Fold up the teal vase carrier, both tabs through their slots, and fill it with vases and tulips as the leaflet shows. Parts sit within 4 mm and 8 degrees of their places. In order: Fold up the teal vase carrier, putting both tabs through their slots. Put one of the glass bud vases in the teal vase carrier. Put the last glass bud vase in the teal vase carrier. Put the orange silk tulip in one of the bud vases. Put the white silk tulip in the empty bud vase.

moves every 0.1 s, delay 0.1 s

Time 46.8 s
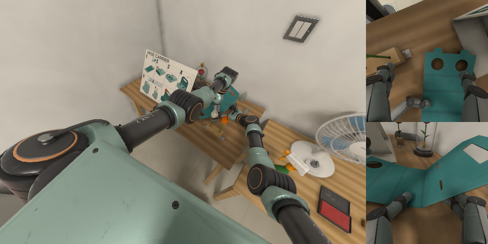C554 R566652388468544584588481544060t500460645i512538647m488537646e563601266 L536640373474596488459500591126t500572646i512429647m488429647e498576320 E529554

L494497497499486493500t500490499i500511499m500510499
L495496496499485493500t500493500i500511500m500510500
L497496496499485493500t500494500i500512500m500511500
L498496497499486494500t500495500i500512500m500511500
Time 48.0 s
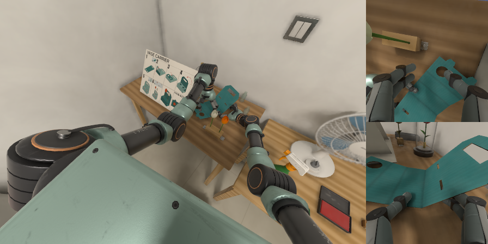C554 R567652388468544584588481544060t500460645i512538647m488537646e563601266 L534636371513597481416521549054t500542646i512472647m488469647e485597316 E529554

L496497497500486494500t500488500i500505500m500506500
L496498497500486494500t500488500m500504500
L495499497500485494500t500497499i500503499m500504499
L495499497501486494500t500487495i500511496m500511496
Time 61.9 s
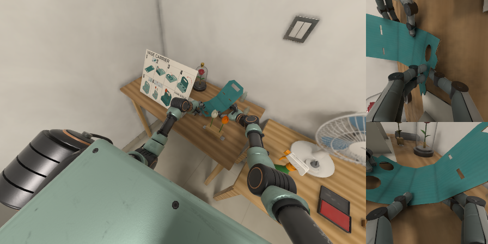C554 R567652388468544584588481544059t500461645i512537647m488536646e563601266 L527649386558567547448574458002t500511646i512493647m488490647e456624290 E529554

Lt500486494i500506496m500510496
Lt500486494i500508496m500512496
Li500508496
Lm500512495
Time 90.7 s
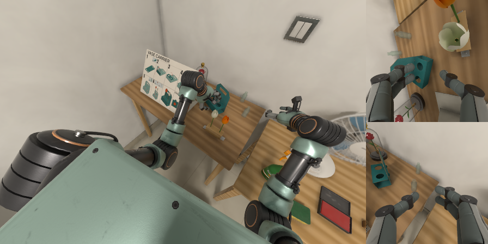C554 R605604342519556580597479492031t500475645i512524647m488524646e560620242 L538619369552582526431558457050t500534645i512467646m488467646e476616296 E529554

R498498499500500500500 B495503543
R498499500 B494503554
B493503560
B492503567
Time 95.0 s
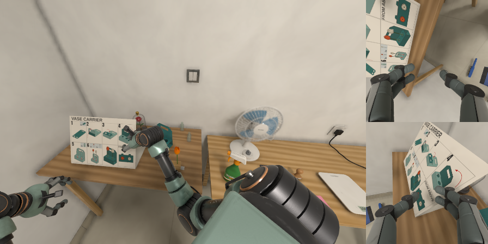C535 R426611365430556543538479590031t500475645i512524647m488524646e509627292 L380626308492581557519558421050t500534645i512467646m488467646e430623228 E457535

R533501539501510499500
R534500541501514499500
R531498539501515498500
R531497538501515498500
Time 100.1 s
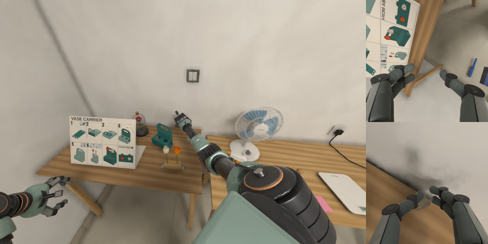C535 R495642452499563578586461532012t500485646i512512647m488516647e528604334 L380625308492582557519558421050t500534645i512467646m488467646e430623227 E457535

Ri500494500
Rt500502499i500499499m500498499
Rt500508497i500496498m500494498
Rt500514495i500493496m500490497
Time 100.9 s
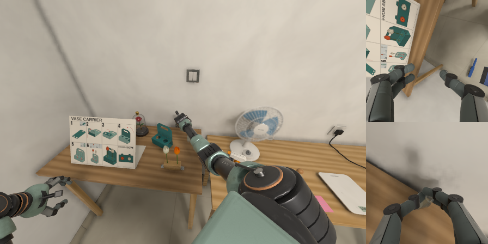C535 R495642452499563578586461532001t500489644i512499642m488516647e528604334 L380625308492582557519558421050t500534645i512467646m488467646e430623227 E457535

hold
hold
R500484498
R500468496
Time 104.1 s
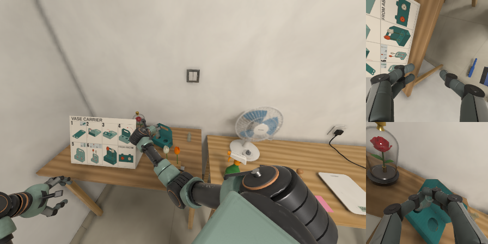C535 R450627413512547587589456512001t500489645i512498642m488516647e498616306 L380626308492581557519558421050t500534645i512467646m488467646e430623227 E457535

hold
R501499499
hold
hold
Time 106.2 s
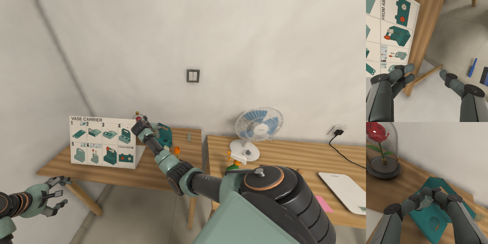C535 R450631416511562578589459520001t500489645i512498642m488516647e498610314 L380626308492581557519558421050t500534645i512467646m488467646e430623227 E457535

hold
hold
R501499498m500481492
hold
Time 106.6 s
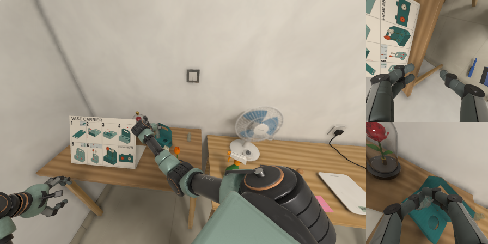C535 R451631416511562578589459520001t500489645i512498642m488516647e498610313 L380626308492581557519558421050t500534645i512467646m488467646e430623227 E457535

hold
R501502499
R501505499
R501504499
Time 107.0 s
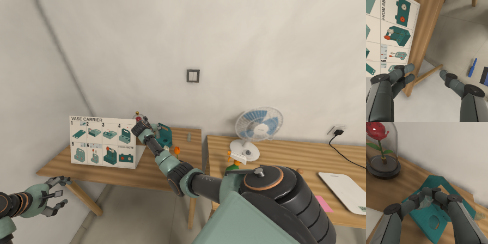C535 R451632416511562578589459520001t500489645i512498642m488515647e498610313 L380626308492581557519558421050t500534645i512467646m488467646e430623227 E457535

hold
hold
hold
R500505499
R500513499
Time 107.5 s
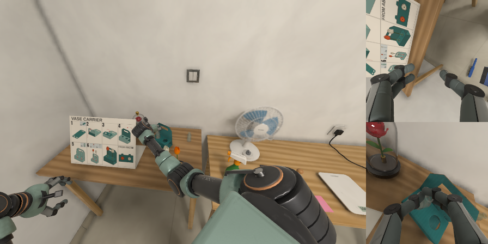C535 R451633416511562578589459520001t500489645i512498642m488515647e498611313 L380626308492581557519558421050t500534645i512467646m488467646e430623227 E457535

R500516499
R501514499
R501510499
R501506499
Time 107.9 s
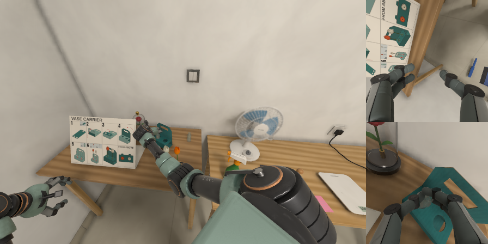C535 R451639416511562578589459520001t500489645i512498642m488515647e499611313 L380626308492581557519558421050t500534645i512467646m488467646e430623227 E457535

R500503499
R500502498
hold
R501499499
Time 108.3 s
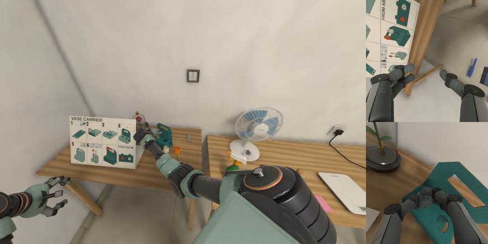C535 R450642416511562578589459520001t500489645i512498642m488515647e499611312 L380626308492581557519558421050t500534645i512467646m488467646e430623227 E457535

hold
hold
Rt500509496m500486494
Rt500503499i500499500m500495498
Rt500499500i500501500m500501500
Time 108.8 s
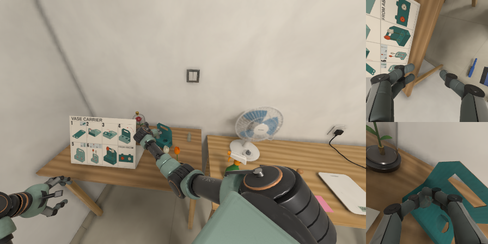C535 R451642416511562578589459520001t500489645i512498642m488515647e499611312 L380626308492581557519558421050t500534645i512467646m488467646e430623227 E457535

Rt500498500i500502500m500502500
Rt500497500i500504500m500503500
Rt500496500i500505501m500504500
Rt500489500i500519503m500510500
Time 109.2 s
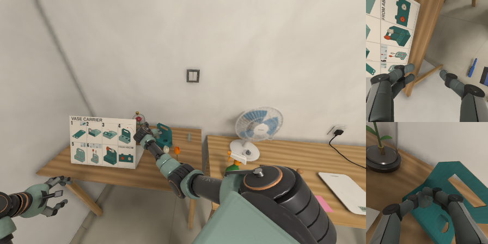C535 R451642416511562578589459520006t500486645i512500642m488518647e499611312 L380626308492581557519558421050t500534645i512467646m488467646e430623227 E457535

Ri500520503m500507500
Ri500517503m500502500
hold
Ri500505501
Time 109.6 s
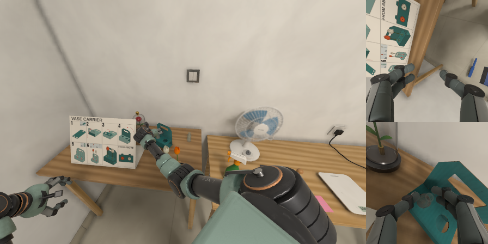C535 R451642416511562578589459520030t500475645i512520646m488525647e499611312 L380626308492581557519558421050t500534645i512467646m488467646e430623227 E457535

hold
hold
R502498499500501501500
R503497499499502502500
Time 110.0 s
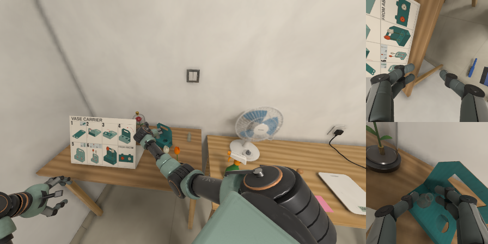C535 R451642416511562578589459520032t500475645i512523647m488524647e499611312 L380626308492581557519558421050t500534645i512467646m488467646e430623227 E457535

hold
hold
hold
Rt500505500i500495500m500494500
hold
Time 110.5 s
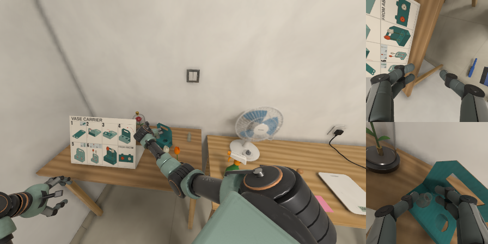C535 R451641416511563577590461519031t500475645i512523647m488524647e499611313 L380626308492581557519558421050t500534645i512467646m488467646e430623227 E457535

Rt500505500i500495500m500494499
Rt500505500i500495500m500494499
Rt500505500i500495500m500494500
Rt500505500i500495500
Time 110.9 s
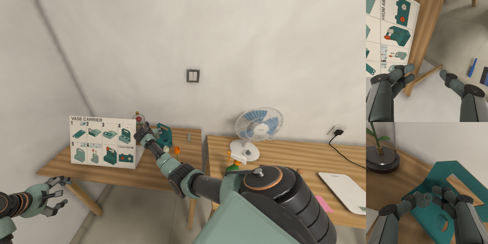C535 R451641416511563577590461519018t500482645i512517647m488516646e499611313 L380626308492581557519558421050t500534645i512467646m488467646e430623227 E457535

Rt500505500i500495500m500495500
Rt500499500i500495500m500500499
Rt500499500i500495500m500500499
Ri500495500
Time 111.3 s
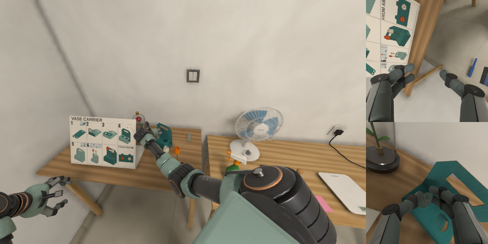C535 R451641416511563577590461519012t500483646i512511647m488515647e499611313 L380626308492581557519558421050t500534645i512467646m488467646e430623227 E457535

Ri500495500
Rt500501500i500499500
Rt500507498i500496498m500495499
Rt500513495i500492496m500490497
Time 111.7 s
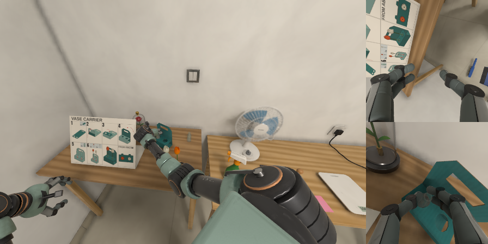C535 R451641416511563577590461519010t500484646i512507647m488515647e499611313 L380626308492581557519558421050t500534645i512467646m488467646e430623227 E457535

Rt500516493i500490495m500487495
hold
Ri500495498m500484494
Rt500512495
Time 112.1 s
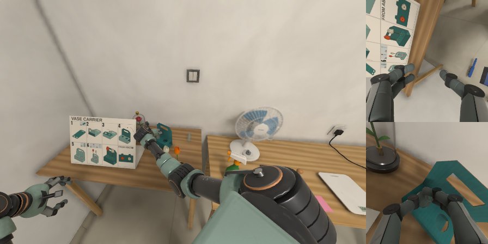C535 R451641416511563577590461519002t500488644i512499642m488516647e499611313 L380626308492581557519558421050t500534645i512467646m488467646e430623227 E457535

hold
hold
R501496499
R501494499
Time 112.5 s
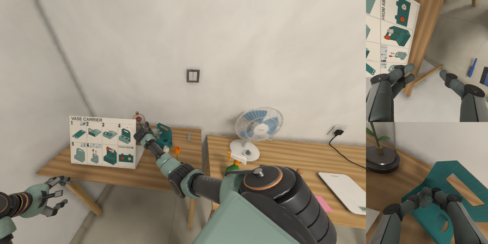C535 R451641416511563577590461519001t500488644i512498643m488515647e499611313 L380626308492581557519558421050t500534645i512467646m488467646e430623227 E457535

hold
hold
R500498499
Rm500483493
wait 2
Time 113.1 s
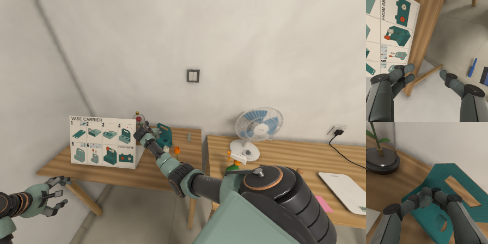C535 R451640416511563577590461519001t500488644i512498643m488515647e499611313 L380626308492581557519558421050t500534645i512467646m488467646e430623227 E457535

R500498499
R499498500
R499500500
R500502499
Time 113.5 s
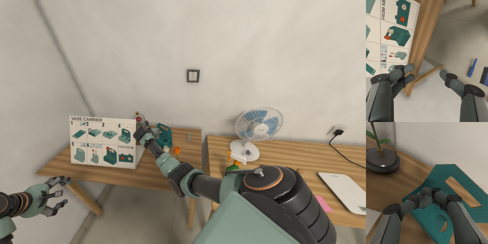C535 R451640417511563577590461519001t500488644i512498643m488515647e498611313 L380626308492581557519558421050t500534645i512467646m488467646e430623227 E457535

R501502499
R501502499
hold
hold
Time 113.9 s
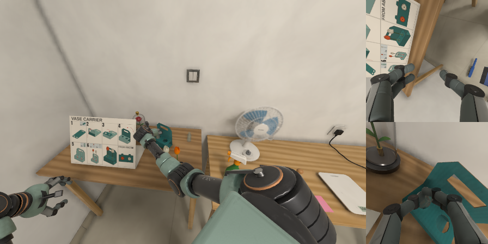C535 R451642417511563577590461519001t500488644i512498643m488515647e498611313 L380626308492581557519558421050t500534645i512467646m488467646e430623227 E457535

hold
Rt500506498i500499500m500491497
Rt500499500i500499500m500499500
Rt500499500i500502500m500501500
Rt500498500i500503500m500503500
Rt500497499i500505500m500504499
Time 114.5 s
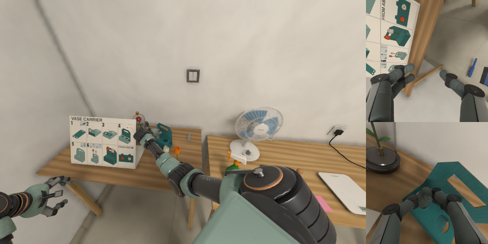C535 R451641417511563577590461519004t500486645i512498643m488517647e498611313 L380626308492581557519558421050t500534645i512467646m488467646e430623227 E457535

Rt500492500i500514502m500508500
Rt500489500i500520503m500508500
Rt500492501i500519503m500504500
hold
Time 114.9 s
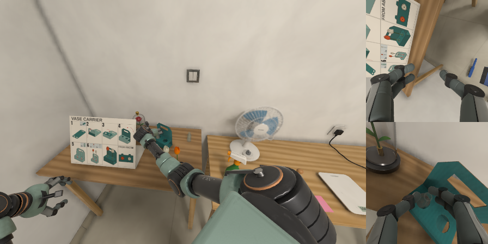C535 R451642417511563577590461519028t500476645i512517645m488525647e498611313 L380626308492581557519558421050t500534645i512467646m488467646e430623227 E457535

Ri500507501
Rm500499500
hold
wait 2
R500498499500501500500
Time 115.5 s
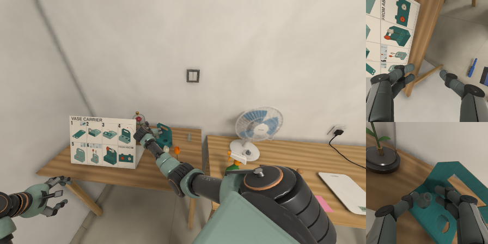C535 R451642417511563577590461519032t500475646i512523646m488524647e499611313 L380626308492581557519558421050t500534645i512467646m488467646e430623227 E457535

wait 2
R500499499
hold
Rt500504500i500497500m500495500
Rt500505500i500496500
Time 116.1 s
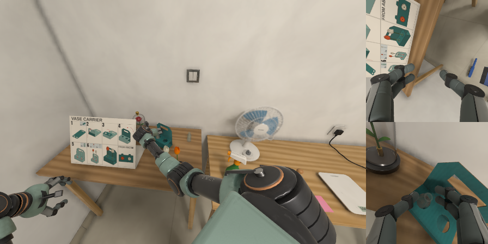C535 R450641417512563577590461518031t500475646i512523646m488524647e498610313 L380626308492581557519558421050t500534645i512467646m488467646e430623227 E457535

Rt500505500i500496500m500494500
Rt500505500i500496500m500494500
Rt500505500i500496500m500494500
Rt500505500i500496500m500494500
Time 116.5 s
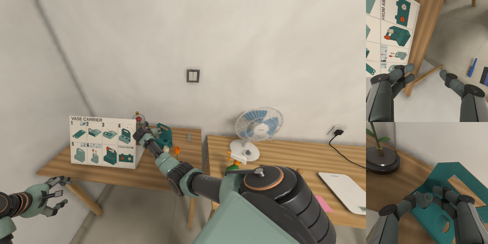C535 R450641417512563577590461518017t500482645i512518646m488516647e498610313 L380626308492581557519558421050t500534645i512467646m488467646e430623227 E457535

Rt500505500i500496500m500494499
Rt500501500i500496500m500499499
Ri500496500
Rt500499499i500496500
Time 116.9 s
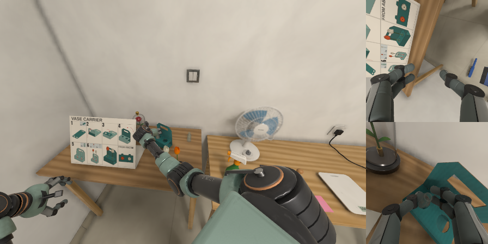C535 R450641417512563577590461518013t500484646i512514646m488515647e498610313 L380626308492581557519558421050t500534645i512467646m488467646e430623227 E457535

Ri500496500
Ri500496500m500499500
Ri500496500
Ri500496500
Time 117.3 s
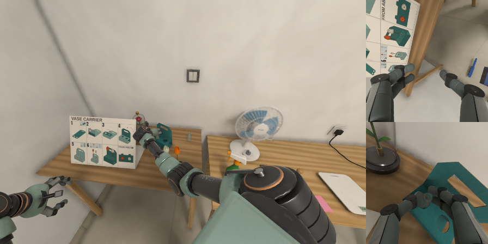C535 R450641417512563577590461518012t500483645i512510646m488515647e498610313 L380626308492581557519558421050t500534645i512467646m488467646e430623227 E457535

Ri500495500
Rt500502499i500499499m500497499
Rt500508497i500495497m500492497
Rt500514494i500492495m500488495
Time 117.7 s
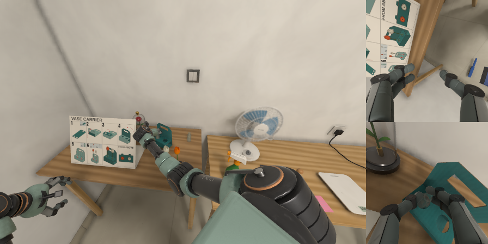C535 R450641417512563577590461518009t500484645i512506646m488514647e498610313 L380626308492581557519558421050t500534645i512467646m488467646e430623227 E457535

Rt500514494i500492496m500488495
Rm500487495
Rm500486494
Rt500511496
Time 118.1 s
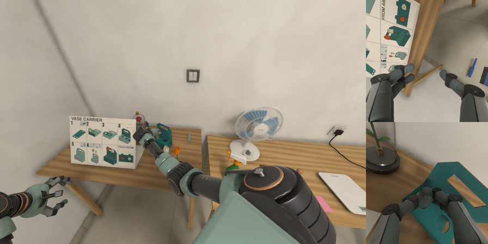C535 R450641417512563577590461518002t500488644i512498642m488515647e498610313 L380626308492581557519558421050t500534645i512467646m488467646e430623227 E457535

hold
R501498499
R501496499m500484494
R502495499
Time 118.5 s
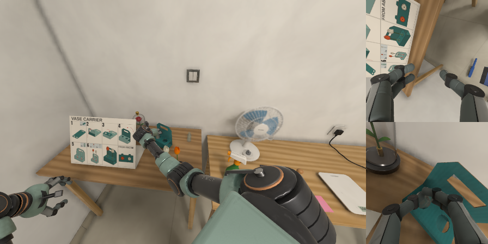C535 R450641417512563577590461518002t500488644i512498642m488515647e498610313 L380626308492581557519558421050t500534645i512467646m488467646e430623227 E457535

R503497499
R503499499
R502501499
R501502499
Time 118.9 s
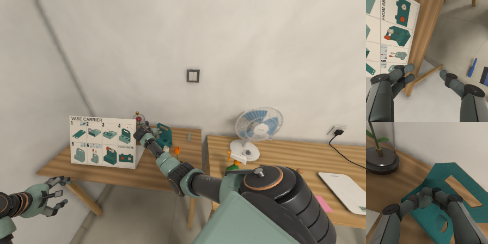C535 R451641417512563577590461518002t500488644i512498642m488515647e498611313 L380625308492581557519558421050t500534645i512467646m488467646e430623227 E457535

hold
hold
R501499498
hold
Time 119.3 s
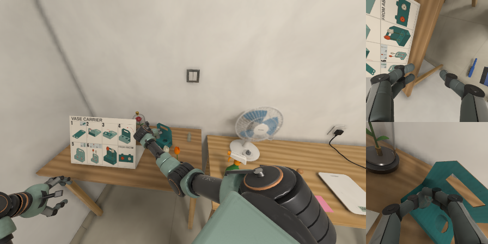C535 R451642417512563577590461518002t500488644i512498642m488515647e499611313 L380626308492581557519558421050t500534645i512467646m488467646e430623227 E457535

Rt500508497m500488496
Rt500503499i500499500m500496499
Rt500499500i500501500m500501500
Rt500498500i500503500m500502500
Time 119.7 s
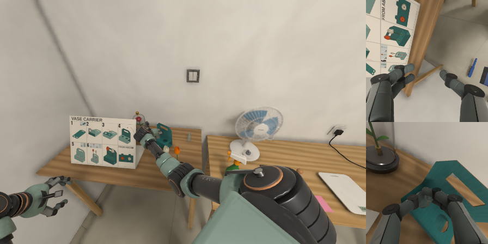C535 R451642417512563577590461518003t500487644i512498642m488516647e499611313 L380626308492581557519558421050t500534645i512467646m488467646e430623227 E457535

Rt500497500i500504500m500503500
Rt500496500i500505501m500504500
Rt500489500i500519503m500509499
Rt500492501i500520504m500505500
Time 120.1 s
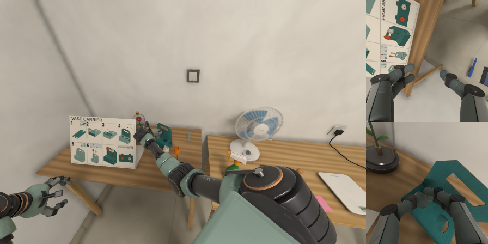C535 R451642416512563577590461518015t500481645i512506643m488521647e499611313 L380626308492581557519558421050t500534645i512467646m488467646e430623227 E457535

Rt500494501i500517503m500503500
hold
Ri500505501
hold
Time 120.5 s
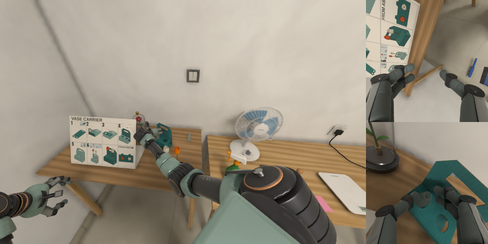C535 R451642416512563577590461518031t500476645i512523646m488524647e499611313 L380626308492581557519558421050t500534645i512467646m488467646e430623227 E457535

hold
R500493493
R499487486
R498484481
R498485481
